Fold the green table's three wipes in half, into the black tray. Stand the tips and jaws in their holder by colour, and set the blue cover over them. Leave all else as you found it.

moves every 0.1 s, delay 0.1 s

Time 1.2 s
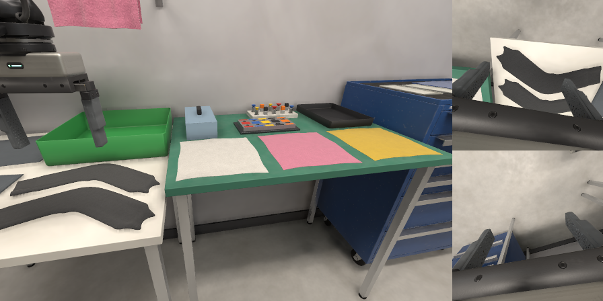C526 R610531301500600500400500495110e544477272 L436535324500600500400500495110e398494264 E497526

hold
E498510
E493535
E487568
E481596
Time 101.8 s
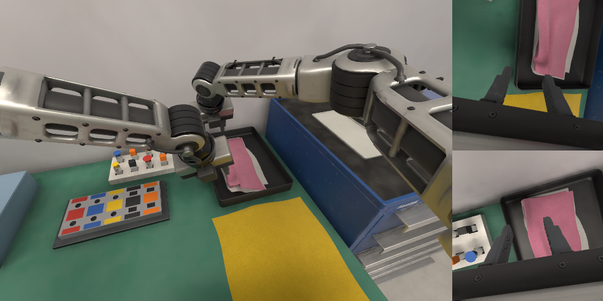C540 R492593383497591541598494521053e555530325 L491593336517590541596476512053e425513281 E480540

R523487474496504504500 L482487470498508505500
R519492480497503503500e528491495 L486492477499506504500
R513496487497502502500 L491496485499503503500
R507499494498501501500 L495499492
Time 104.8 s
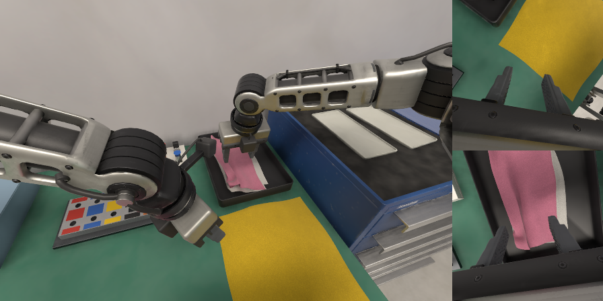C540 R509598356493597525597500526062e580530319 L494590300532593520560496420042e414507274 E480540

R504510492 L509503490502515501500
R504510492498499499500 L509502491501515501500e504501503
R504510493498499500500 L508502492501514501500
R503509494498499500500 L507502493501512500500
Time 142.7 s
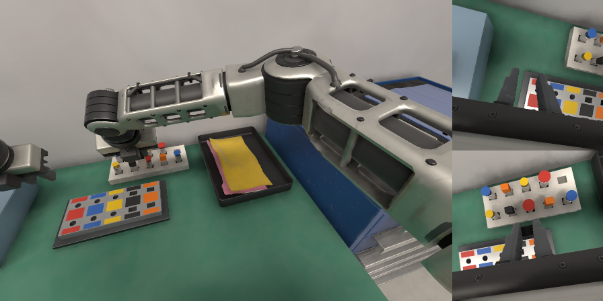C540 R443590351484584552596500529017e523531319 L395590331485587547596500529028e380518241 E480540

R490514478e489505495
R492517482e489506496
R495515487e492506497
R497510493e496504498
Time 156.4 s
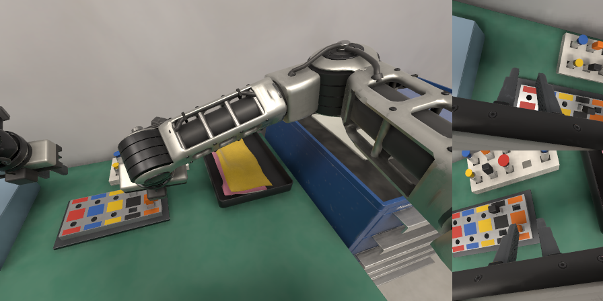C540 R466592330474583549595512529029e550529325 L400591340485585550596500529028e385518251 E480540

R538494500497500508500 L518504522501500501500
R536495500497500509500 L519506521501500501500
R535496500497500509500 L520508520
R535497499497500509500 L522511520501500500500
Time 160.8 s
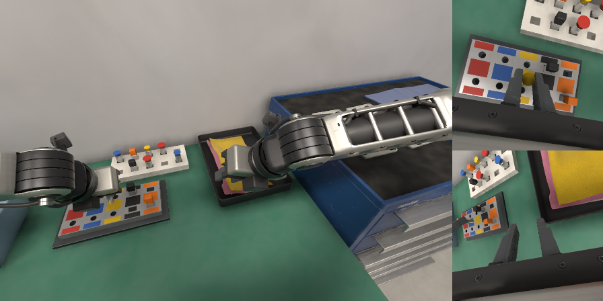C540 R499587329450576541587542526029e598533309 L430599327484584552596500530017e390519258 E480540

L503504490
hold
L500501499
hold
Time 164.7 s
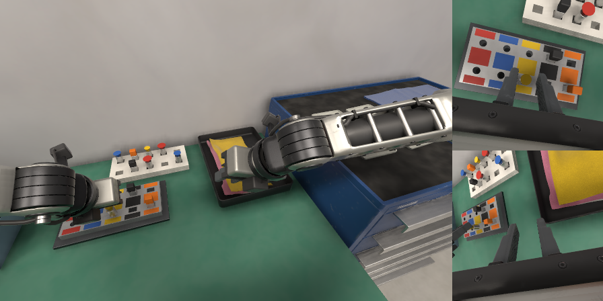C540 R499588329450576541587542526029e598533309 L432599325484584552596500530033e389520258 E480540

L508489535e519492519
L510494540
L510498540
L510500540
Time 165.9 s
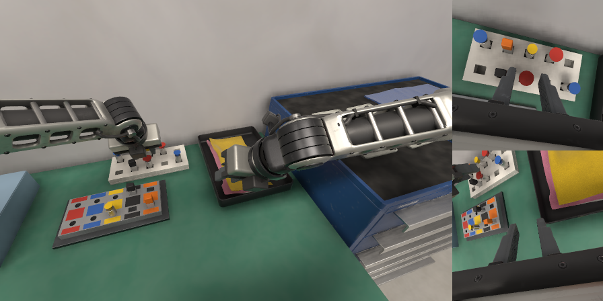C540 R499587329450576541587542526029e598533309 L441599365484584551595500530036e415528279 E480540

hold
hold
L499504501
L499508501
L500511500e503504502
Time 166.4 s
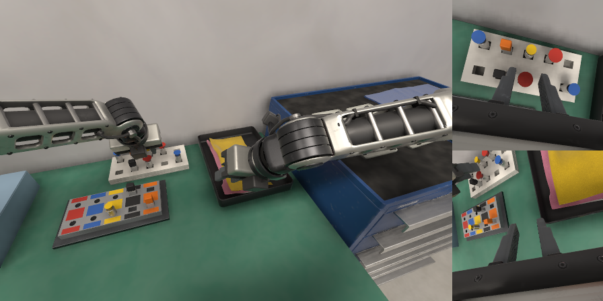C540 R499587329450576541587542526029e598533309 L441601366484584552595500530036e415529279 E480540

L500512500e504502502
L500512500e502506501
L499509500e501506501
L499505500
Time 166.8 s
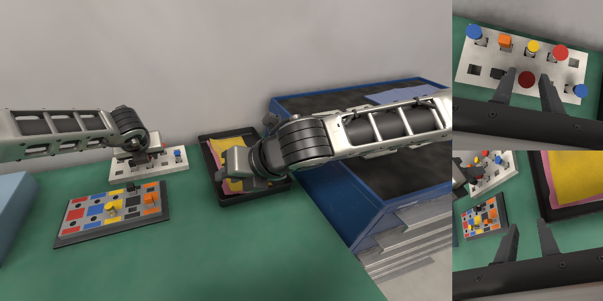C540 R499588329450576541587542526029e598533309 L441606365484584552595500530036e416531280 E480540

hold
hold
hold
hold
L500500500500500500464
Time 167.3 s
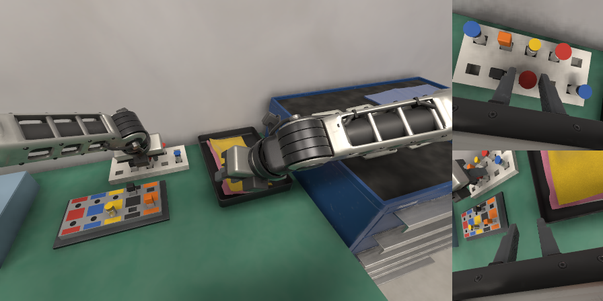C540 R499588329450576541587542526029e598533309 L441607365484584552595500530036e416532280 E480540

hold
hold
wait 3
L501496500
L501491500
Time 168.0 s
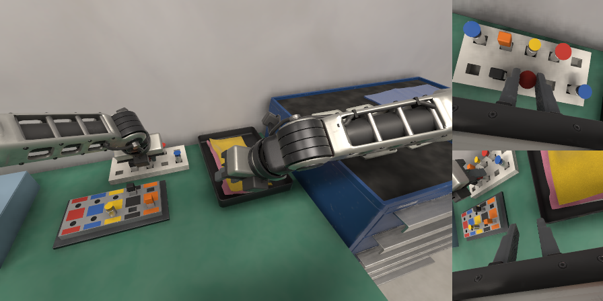C540 R499588329450576541587542526029e598533309 L441607365484584552595500530024e416532280 E480540

L500483500
L499477500
L498473498
L497473495
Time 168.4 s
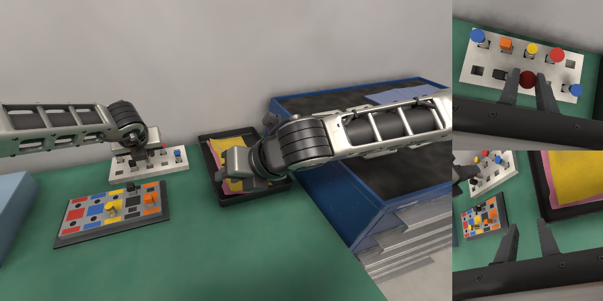C540 R499588329450576541587542526029e598533309 L441598365484584552596500530024e414526279 E480540

L492477488
L487484480
L485492477
L484498476
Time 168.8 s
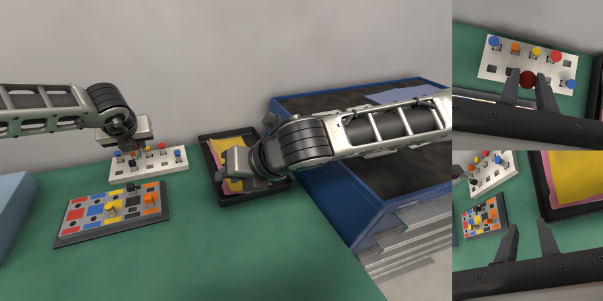C540 R499588329450576541587542526029e598533309 L437590359484584552596500530024e406520273 E480540

L484500475
L483500473e479491480
L482500472e479491478
L482500472e479494477
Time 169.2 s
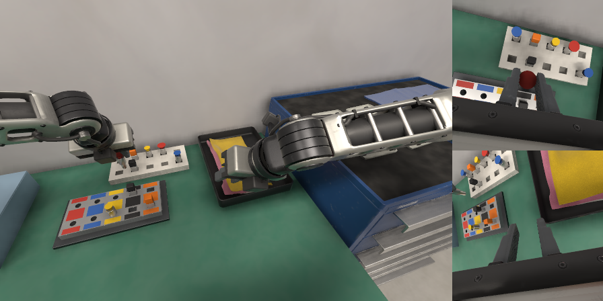C540 R499588329450576541587542526029e598533309 L430589347484584552596500530024e396517264 E480540

L482501472
L482500472
L481500472
L482500472
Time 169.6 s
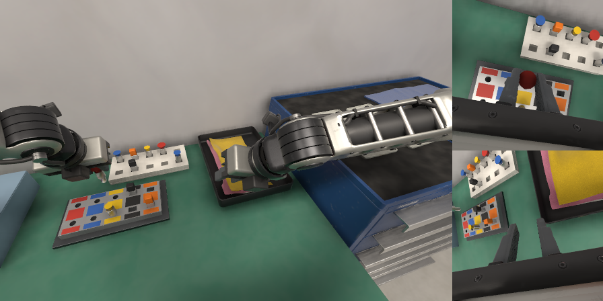C540 R499587329450576541587542526029e598533309 L422589335484584552596500530024e387516253 E480540

L483500473
L483502474e485500473
L483507474e484506471
L484513475e484518472
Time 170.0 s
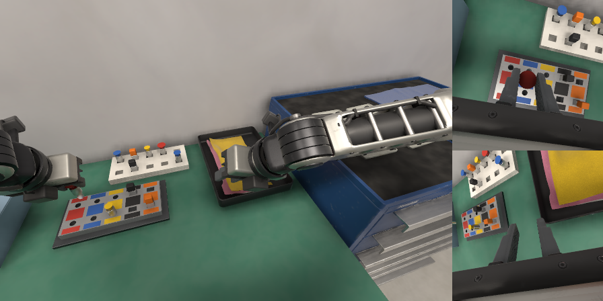C540 R499588329450576541587542526029e598533309 L414590323484584552596500530024e380517241 E480540

L489518483e489517482
L494518492
L499515498
L500511500
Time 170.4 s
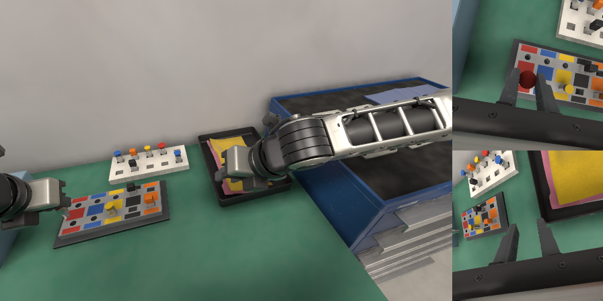C540 R499588329450576541587542526029e598533309 L410597317484584552596500530024e377523236 E480540

hold
L500501500
L500500500
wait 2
L500501500
L500502500
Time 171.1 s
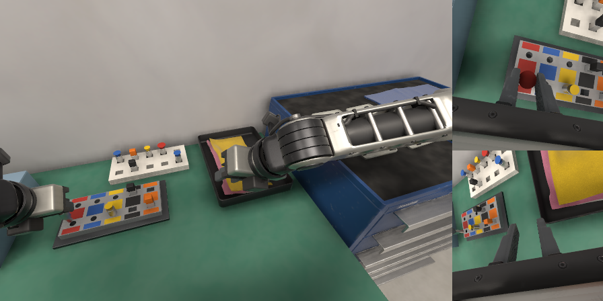C540 R499588329450576541587542526029e598533309 L410599317484584552596500530024e377524237 E480540

L500503500
L500503500
L500503500
L500504500
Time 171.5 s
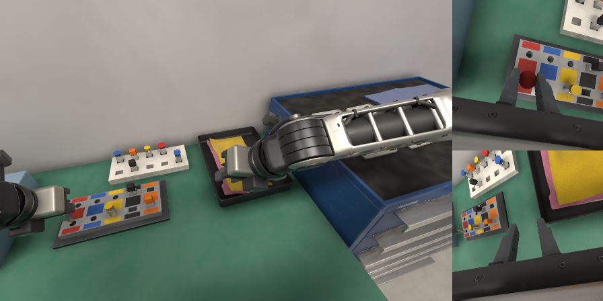C540 R499588329450576541587542526029e598533309 L410601317484584552595500530024e377525237 E480540

L500504500
L500504500
L500503500
L500503500
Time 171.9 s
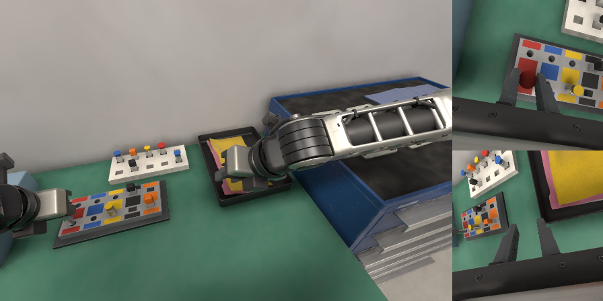C540 R499588329450576541587542526029e598533309 L410602317484584552595500530024e377526238 E480540

hold
hold
L501500500
hold
L500500500
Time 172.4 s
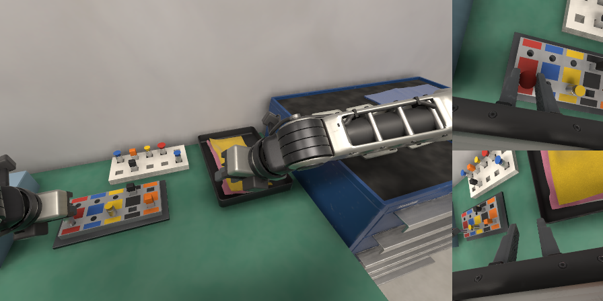C540 R499588329450576541587542526029e598533309 L410603317484584552595500530024e377526238 E480540

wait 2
L500502500
L500503500
L500504500
L500504500
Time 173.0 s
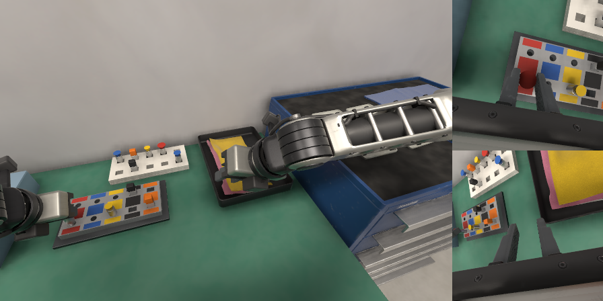C540 R499588329450576541587542526029e598533309 L410604317484584552595500530024e378526238 E480540

L500504500
L500504500
hold
hold
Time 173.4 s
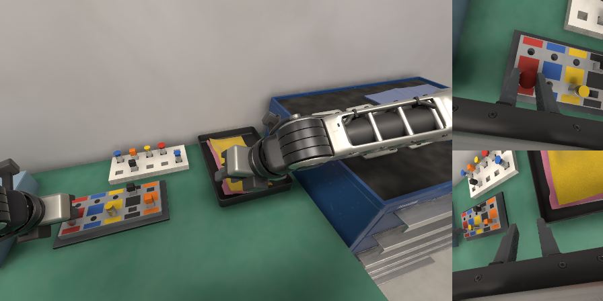C540 R499588329450576541587542526029e598533309 L410606317484584552595500530024e378527239 E480540

hold
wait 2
L500499500500500500512
hold
hold
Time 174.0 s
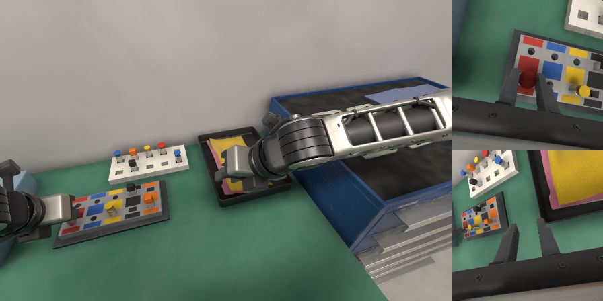C540 R499588329450576541587542526029e598533309 L410606317484584552596500530036e378527239 E480540

hold
L500497500
L500493500
L501488501e499491497
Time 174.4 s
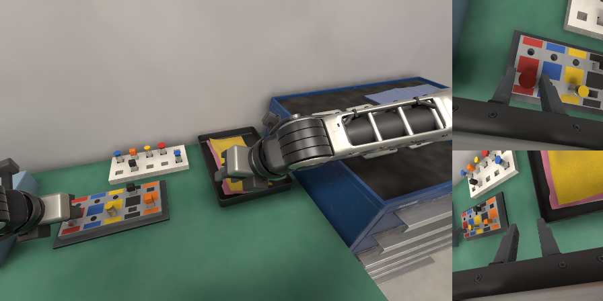C540 R499588329450576541587542526029e598533309 L410604317484584552595500530036e377527238 E480540

L501483501e500489497
L504482509500500500495e504491506
L510486522e509490519
L515491533
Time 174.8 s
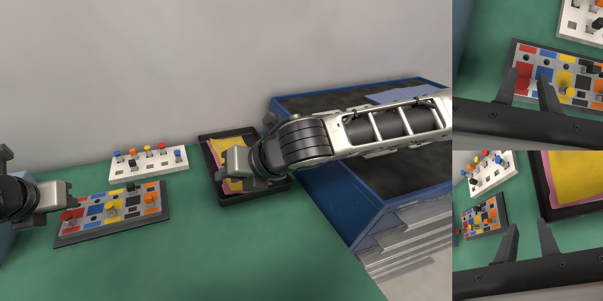C540 R499588329450576541587542526029e598533309 L412597322484584552595500530031e379522242 E480540

L517494537
L517498536
L516500535
L516501534501501500497
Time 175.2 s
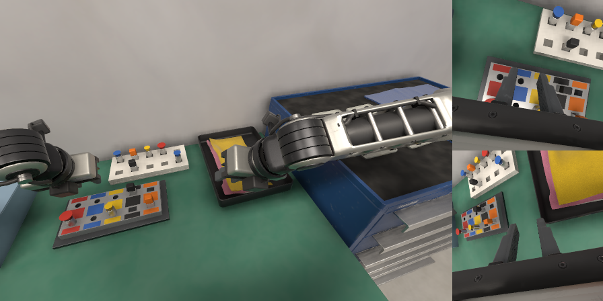C540 R499588329451576541587542526029e598533309 L419596338484584552595500530031e388522256 E480540

L516501533
L515501533e523504526
L515502533e526505527
L514504531e525508524
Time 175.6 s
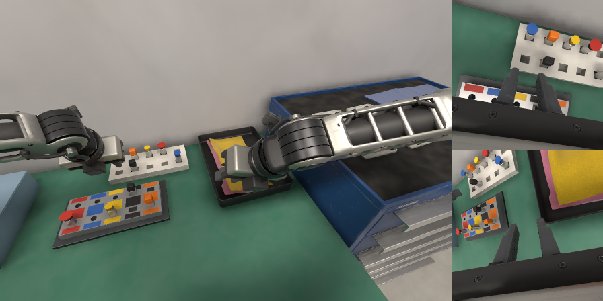C540 R499588329450576541587542526029e598533309 L425597350484584552596500529028e395524265 E480540

L512507527500500500500e522510519
L509507520
L506505513
L503503507
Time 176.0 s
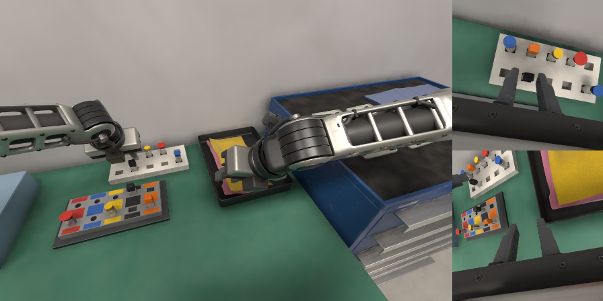C540 R499588329450576541587542526029e597533309 L430599361484584552596500529028e405528273 E480540

hold
hold
hold
L500503500
L500507500
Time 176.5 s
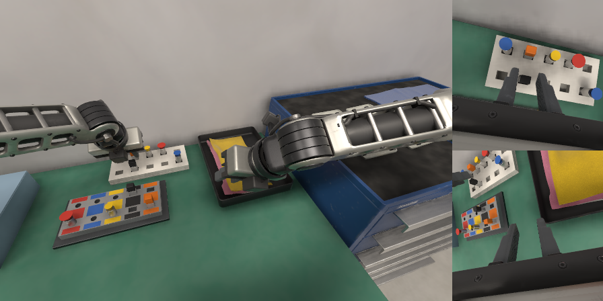C540 R499588329450576541587542526029e598533309 L431600362484584552596500529028e406529275 E480540

L500511500
L500513500
L500512500
L501509499
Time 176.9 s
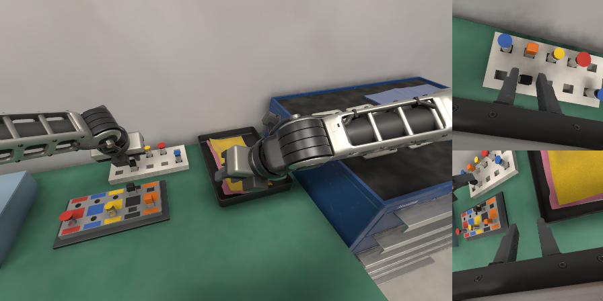C540 R499588329450576541587542526029e598533309 L431605362484584552596500529028e407532275 E480540

hold
L500501500
hold
hold
L500500500500500500472
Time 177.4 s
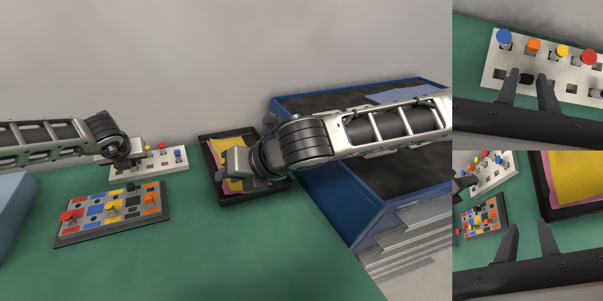C540 R499588329450576541587542526029e598533309 L431606362484584552596500529028e407532275 E480540

hold
hold
hold
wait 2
L500496500
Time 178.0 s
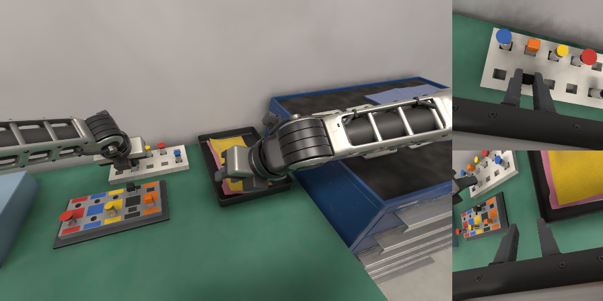C540 R499588329450576541587542526029e598533309 L431606362484584552596500529017e407532275 E480540

L500491500
L500483500
L500477500
L501472497
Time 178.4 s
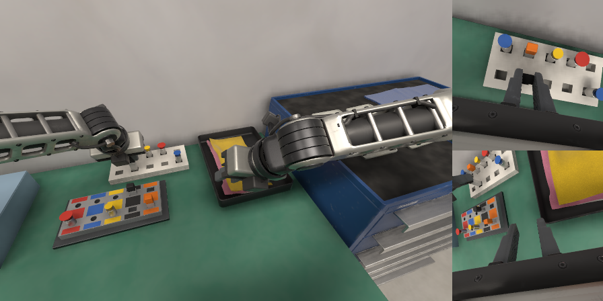C540 R499588329450576541587542526029e598533309 L431601362484584552596500529017e406530275 E480540

L502470494
L504477487e493481492
L506487479
L508495473
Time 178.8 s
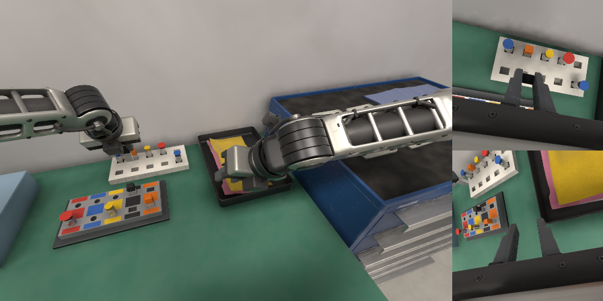C540 R499588329450576541587542526029e597533309 L433590356484584552596500529017e403521271 E480540

L509499469
L510500466
L510500465
L511500466e492492490
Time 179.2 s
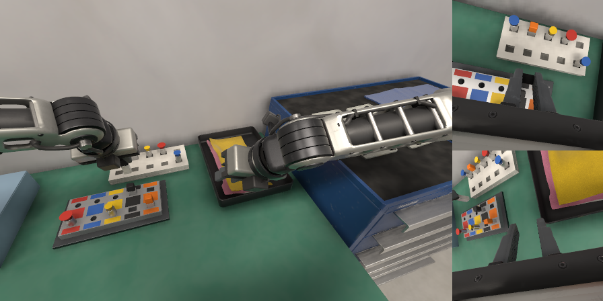C540 R499587329450576541587542526029e598533309 L437589342484584552596500529017e397518266 E480540

L510502467
L509506469
L508513473
L506519482
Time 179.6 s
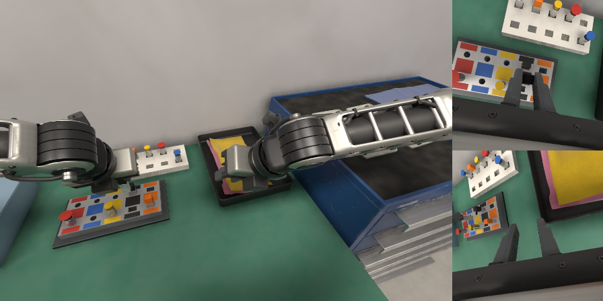C540 R499587329450576541587542526029e598533309 L441592328484584552596500529017e394518263 E480540

L503521492
L501517498
L500511500e503504504
L500505500
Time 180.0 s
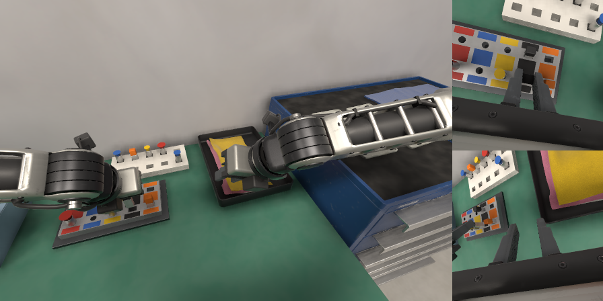C540 R499587329450576541587542526029e598533309 L442599326484584552596500529017e395522264 E480540

hold
L500500500
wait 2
L500501501
L500502501
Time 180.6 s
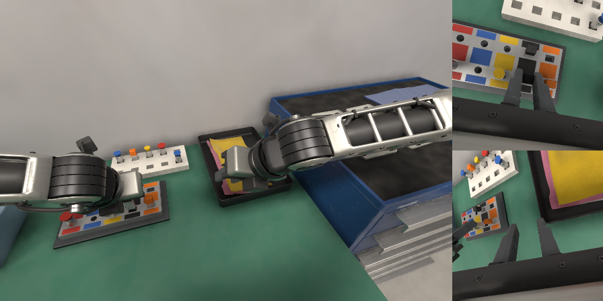C540 R499588329450576541587542526029e598533309 L442600326484584552596500529017e395522264 E480540

L500503501
L500504500
L500504500
L500504500
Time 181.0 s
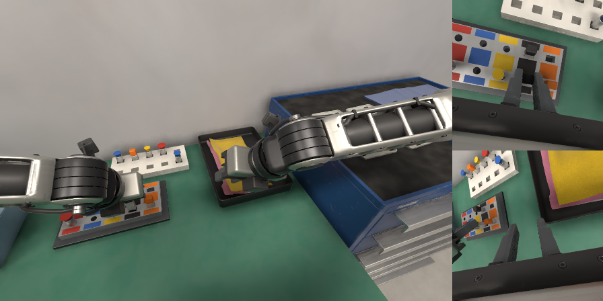C540 R499588329450576541587542526029e598533309 L442601326484584552596500529017e395523265 E480540

L500504499
L500504499
hold
hold
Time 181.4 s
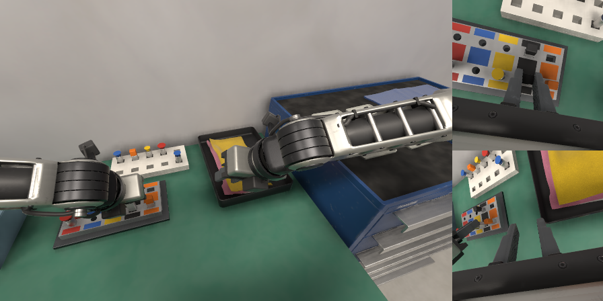C540 R499588329450576541587542526029e597533309 L442602327484583553596500529017e395524265 E480540

hold
L500502500
L500500500
L500500499
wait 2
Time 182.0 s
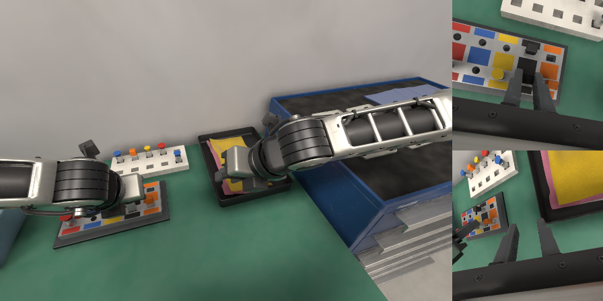C540 R499588329450576541587542526029e598533309 L442602326484584552596500529017e395524265 E480540

hold
L500501500
L500503500
hold
hold
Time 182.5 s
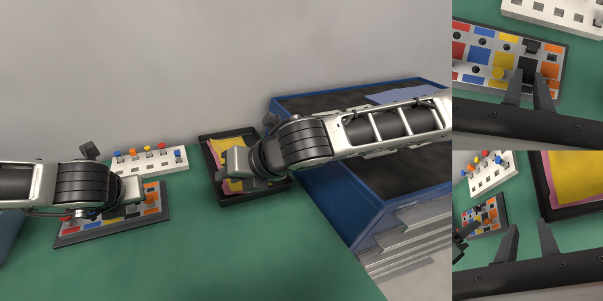C540 R499588329450576541587542526029e598533309 L442603326484584552596500529017e395524265 E480540

hold
L500502500
L500504500
L500505499
L500505499
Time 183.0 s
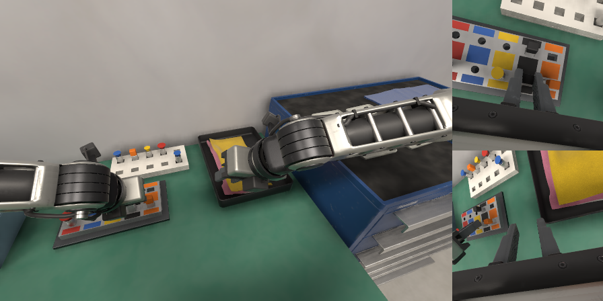C540 R499588329450576541587542526029e598533309 L442604326484584552596500529017e395525265 E480540

L500505500
L500505500
hold
L500501500
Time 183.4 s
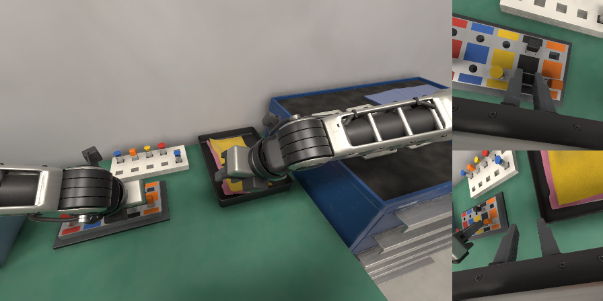C540 R499588329450576541587542526029e598533309 L442606326484584552596500529017e395526265 E480540

hold
hold
L500500500500500500505
hold
L500500500500500500510
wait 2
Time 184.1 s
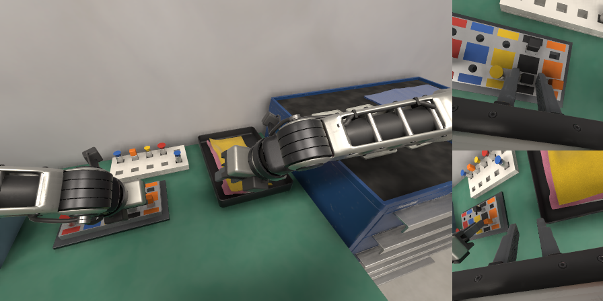C540 R499588329450576541587542526029e598533309 L442606326484584552596500529027e395526265 E480540

hold
L500497500
L500492500
L500487501e500489498
L500482501
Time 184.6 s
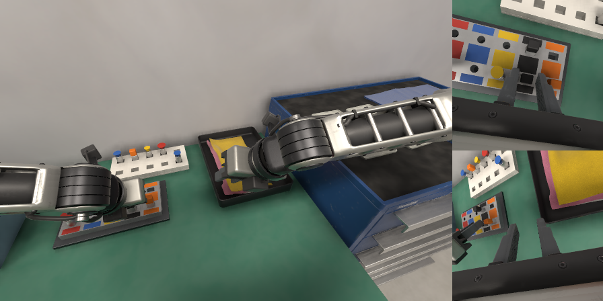C540 R499588329450576541587542526029e598533309 L442603326484584552596500529027e395524265 E480540

L504482508500500500503
L510485522
L515490533
L517495537
